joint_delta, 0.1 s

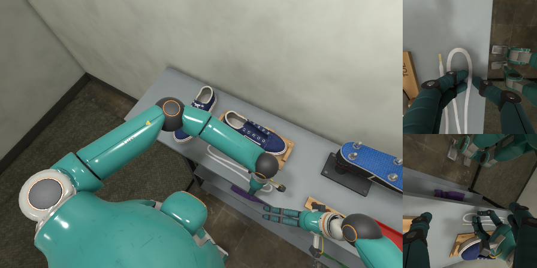R joints 59 93 -69 128 109 -50 -76, 311 -240 904, -4 47 -88, -40 80 45, 126, tips 0 -75 146, 12 74 147, -12 74 147. L joints 92 9 -93 78 -94 69 -95, 375 -114 803, 0 0 -100, -100 6 0, 6, tips 0 12 145, 12 -11 147, -12 -11 147. Torso joints 485. Base. Camera 144 -131 1693, 31 31 -90, 54 -84 -10

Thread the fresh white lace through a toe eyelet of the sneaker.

Rt500500500i500500500m500500500 L494494496491496495497501t500500500i500500500m500500500 B500500500
